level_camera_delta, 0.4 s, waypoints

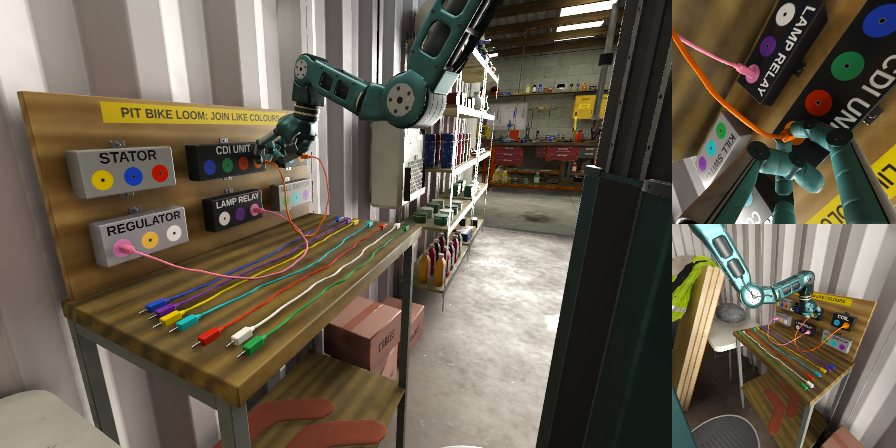R -177 70 852, -72 61 33, -56 -79 24, 20, tips 0 30 105, 15 8 151, -8 4 149. Base. Camera 267, 0 27 96, 100 2 0

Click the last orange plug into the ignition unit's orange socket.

R496501501500500500513t500500502i509505498m491505499 B500500500
